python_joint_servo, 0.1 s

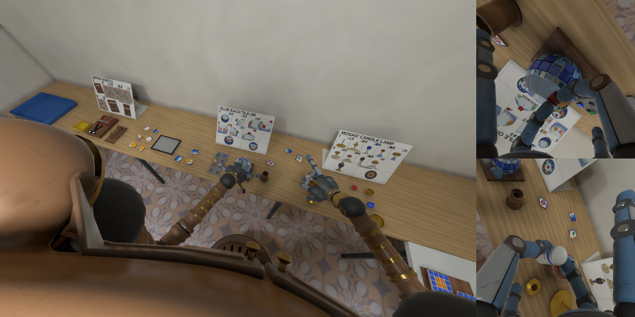R joints -77 -49 52 125 28 -42 101, 570 -228 253, 65 37 -66, 50 -87 0, 26, tips 0 -22 178, 127 0 173, 0 23 179, -116 0 177. L joints -41 -18 20 108 -11 -52 26, 586 167 105, 67 -2 -74, -74 2 -67, 15, tips 0 17 164, 131 0 170, 0 -18 163, -122 0 174. Torso joints 609. Base. Head 18 57. Camera 99 20 1040, 51 17 -84, 31 -95 0
right.servo_j([-1.350, -0.856, 0.912, 2.188, 0.494, -0.738, 1.765])
right.gripper.move(0.026)
right.move_thumb(0.000, -0.022, 0.178)
right.move_index(0.127, 0.000, 0.173)
right.move_middle(0.000, 0.023, 0.179)
right.move_ring(-0.116, 0.000, 0.177)
left.servo_j([-0.714, -0.322, 0.356, 1.889, -0.187, -0.905, 0.455])
left.gripper.move(0.015)
left.move_thumb(0.000, 0.017, 0.164)
left.move_index(0.131, 0.000, 0.170)
left.move_middle(0.000, -0.018, 0.163)
left.move_ring(-0.122, 0.000, 0.174)
torso.move(0.609)
base.move(0.000, 0.000, 0.000)
head.move(0.313, 0.999)

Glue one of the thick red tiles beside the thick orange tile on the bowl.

right.gripper.move(0.011)
right.move_thumb(0.000, -0.012, 0.173)
right.move_index(0.130, 0.000, 0.170)
right.move_middle(-0.001, 0.009, 0.172)
right.move_ring(-0.115, 0.000, 0.177)
left.servo_j([-0.723, -0.306, 0.386, 1.864, -0.136, -0.888, 0.397])
left.gripper.move(0.000)
left.move_thumb(0.000, 0.013, 0.161)
left.move_index(0.133, 0.000, 0.168)
left.move_middle(0.000, -0.013, 0.159)
head.move(0.311, 1.000)
